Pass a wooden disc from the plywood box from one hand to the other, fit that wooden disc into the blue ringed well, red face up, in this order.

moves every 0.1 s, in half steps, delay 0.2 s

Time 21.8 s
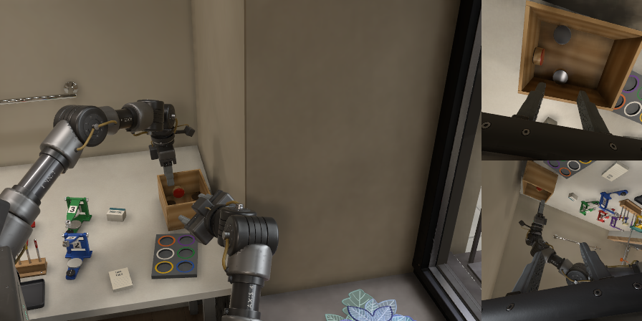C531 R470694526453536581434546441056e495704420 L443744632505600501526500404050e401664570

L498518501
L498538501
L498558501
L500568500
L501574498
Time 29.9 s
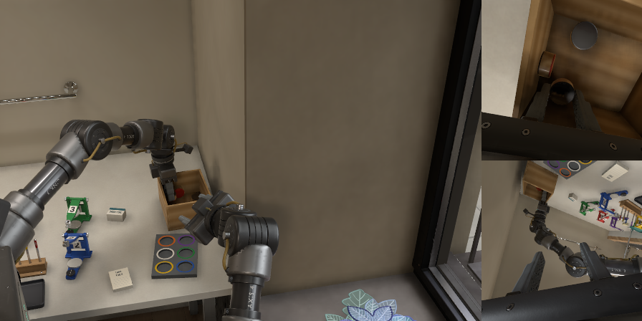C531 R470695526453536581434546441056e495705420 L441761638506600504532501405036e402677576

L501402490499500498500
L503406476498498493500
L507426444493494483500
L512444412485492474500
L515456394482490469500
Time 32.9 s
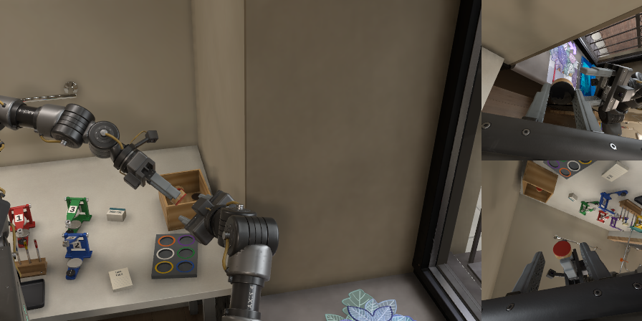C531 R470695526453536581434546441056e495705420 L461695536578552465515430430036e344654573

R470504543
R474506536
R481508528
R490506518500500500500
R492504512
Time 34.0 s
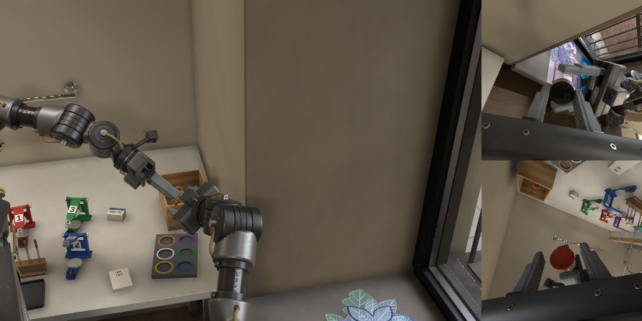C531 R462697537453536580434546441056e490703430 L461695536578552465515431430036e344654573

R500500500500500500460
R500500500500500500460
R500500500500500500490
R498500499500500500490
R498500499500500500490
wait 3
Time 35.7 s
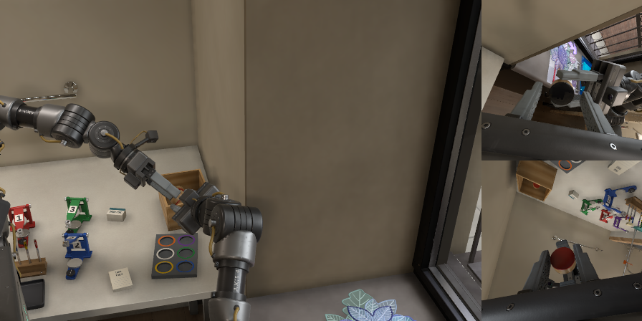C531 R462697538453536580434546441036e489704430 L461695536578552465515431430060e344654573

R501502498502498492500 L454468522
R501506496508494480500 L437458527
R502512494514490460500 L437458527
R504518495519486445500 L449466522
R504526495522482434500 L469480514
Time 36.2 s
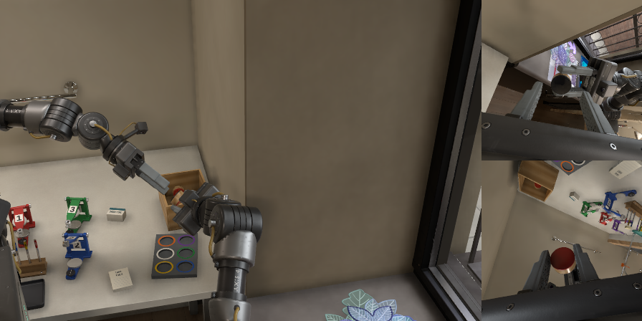C531 R462698537454537580438551441036e490703429 L453689540578552465514430430060e334658573

R502536499524478426500 L486490504
R499542504524476422500
R497546510521476423500
R493554515520476420500
R492560520520476420500
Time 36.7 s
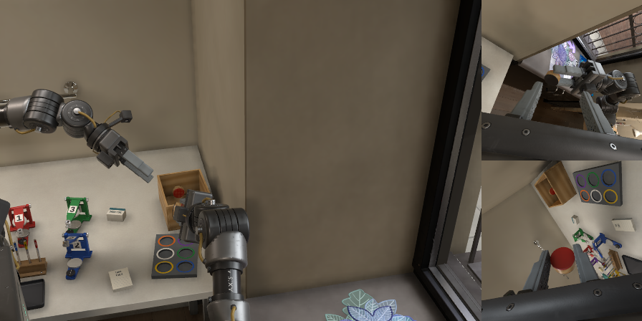C531 R463705537465546582489585448036e492700426 L445685543578552465515430430060e327662573

R490568526520474420500
R490572533517474422500
R490580539516474421500 L500500500
R491584545514476421500
R492590548512476420500
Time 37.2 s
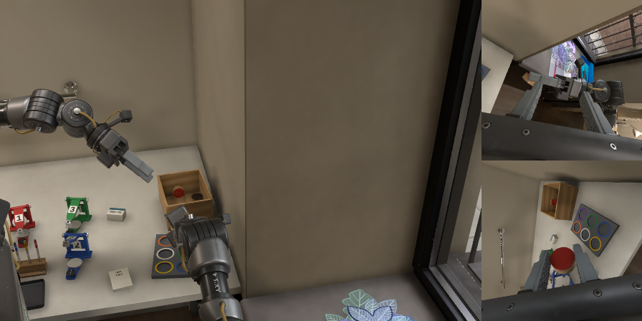C531 R461721543480551584557575467036e491701427 L445685543578552465515431430060e327662573

R493592550512478418500
R497592551511480424500
R500588550508484438500
R499580544507488456500
R500572535504494474500
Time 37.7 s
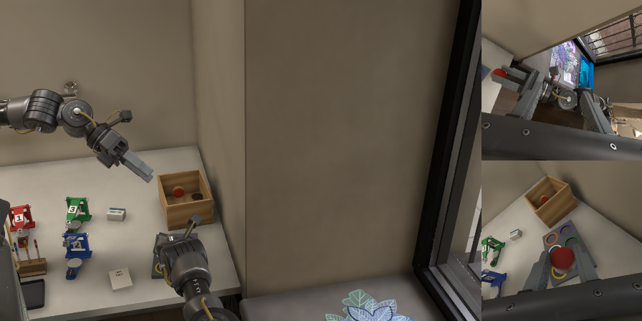C531 R459743555499550587597521489036e484705437 L445685543578552465515431430060e327662573

R501556525
R501540517
R502524509
hold
R500502500
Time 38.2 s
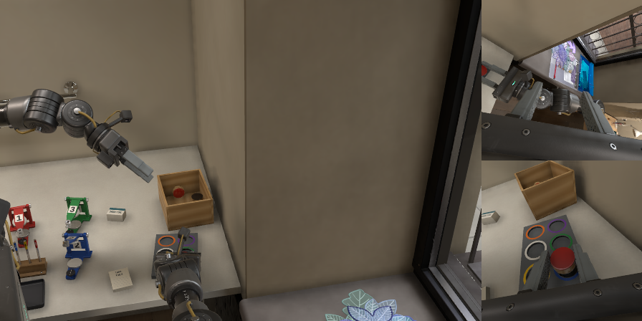C531 R459760564504547588600500495036e477713444 L445685544578552465515431430060e327662573

hold
hold
R500502500
R500506500
R500508500
R502508499
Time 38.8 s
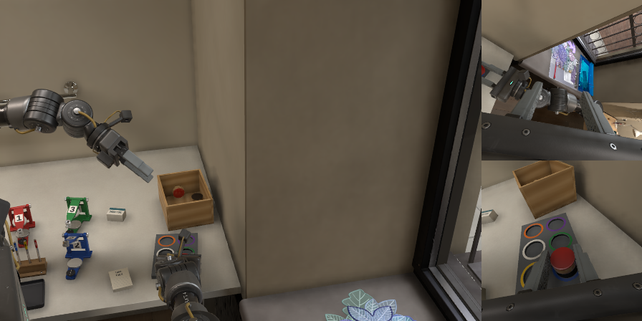C531 R459761564504547588600500495036e476714444 L445685543578552465515430430060e327662573

R502508499
R502508499
R500508500
R500510500
R498510499
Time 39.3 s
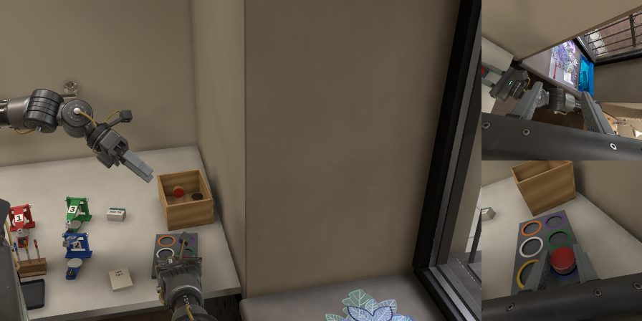C531 R459764564504547588600500495036e476716444 L445685543578552465515430430060e327662573

R498510499
R500510500
R501508498
R500500500
hold
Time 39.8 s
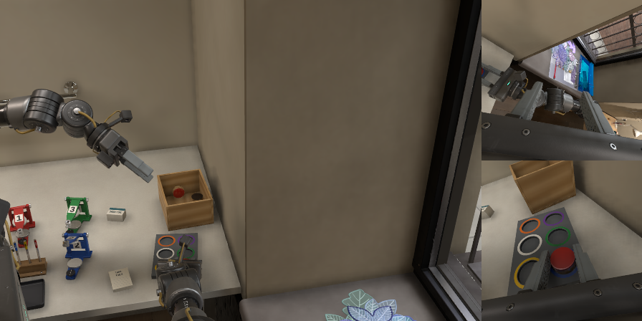C531 R459766564504547588600500495036e475718444 L445685543578552465515431430060e327662573

hold
R501500498
hold
hold
R500500500500500500522
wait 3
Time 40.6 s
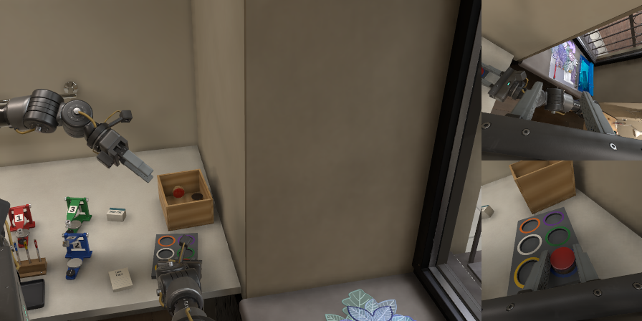C531 R459766564504547588600500495036e475717444 L445685543578552465515430430060e327662573

hold
hold
R501496498
R499484496
R501470490
R500452479
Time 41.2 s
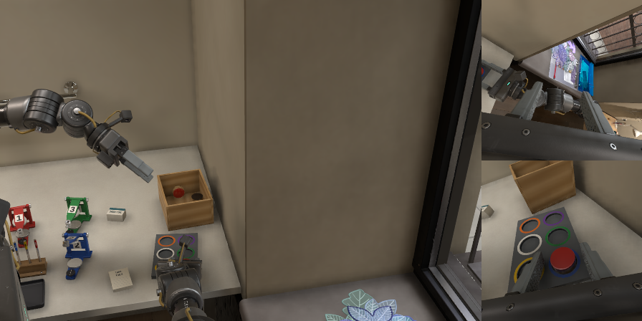C531 R459766564504547588600500495058e475717444 L445685543578552465515431430060e327662573

R499438468
R497432455
R499434449
R499444454
R498460466
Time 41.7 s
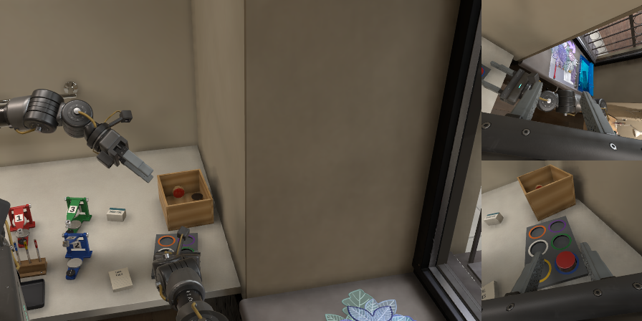C531 R459754558505547588600500495058e481709439 L445685544578552465515430430060e327662573

R497478482
hold
hold
hold
hold
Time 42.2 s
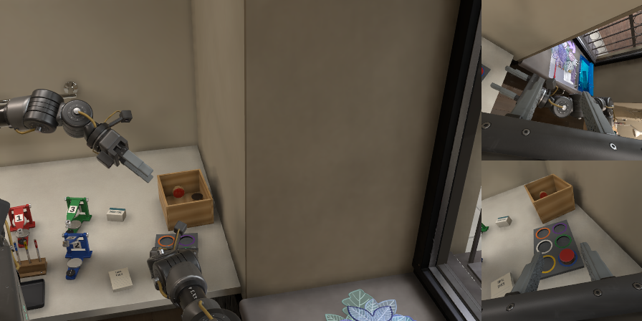C531 R459745551505547588600500495058e486703434 L445685543578552465515430430060e327662573

hold
hold
hold
hold
hold
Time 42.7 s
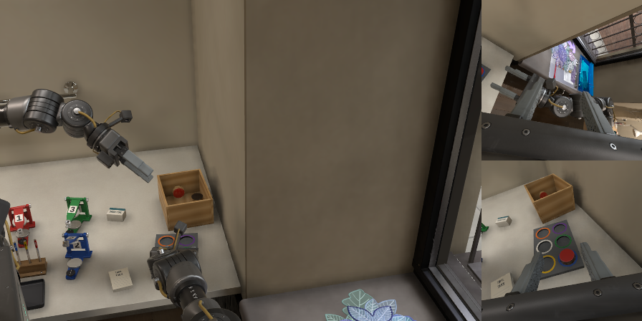C531 R459745551504547588600500495058e486703434 L445685543578552465515431430060e327662573

hold
hold
hold
hold
hold
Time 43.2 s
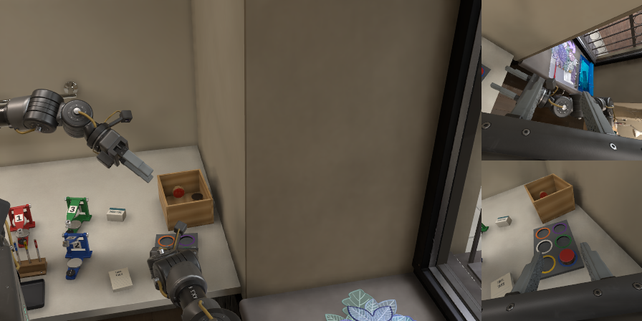C531 R459745551504547588600500495058e486703434 L445685543578552465515430430060e327662573

done
